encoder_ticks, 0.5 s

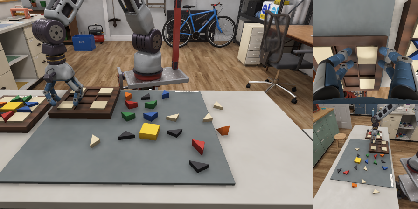R joints 49 27 107 0 46 56, 652 -397 62, 0 0 -100, -26 -97 0, 64, tips 18 -40 147, 18 40 147, -18 39 146, -18 -40 147. Torso joints 345. Camera 1404 -242 443, -83 22 -50, 26 97 0
2604,2355,3264,2050,2570,2686,64,18,-40,147,18,40,147,-18,39,146,-18,-40,147,345

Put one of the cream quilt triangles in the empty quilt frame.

2515,2384,3191,2047,2613,2746,35,18,-24,147,18,24,147,-18,23,147,-18,-24,147,345
